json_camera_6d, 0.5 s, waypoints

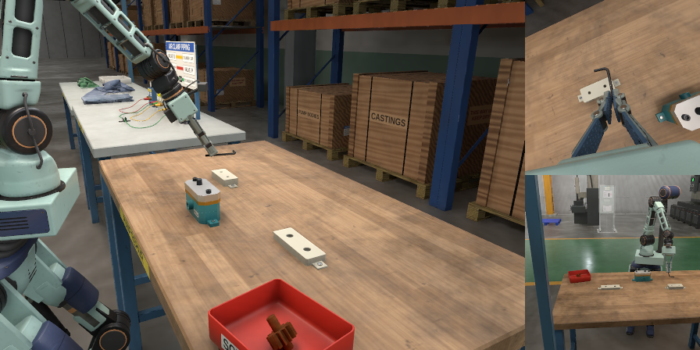R -154 -77 1214, 48 77 42, 31 29 -90, 5. Base. Camera 431, 0 -95 -31
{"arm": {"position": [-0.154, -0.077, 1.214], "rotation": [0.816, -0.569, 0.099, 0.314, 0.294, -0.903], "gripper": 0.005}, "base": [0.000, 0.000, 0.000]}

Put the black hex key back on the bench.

{"arm": {"position": [-0.021, -0.046, 1.073], "rotation": [0.846, -0.532, -0.024, 0.164, 0.303, -0.939], "gripper": 0.000}, "base": [0.000, 0.000, 0.000]}
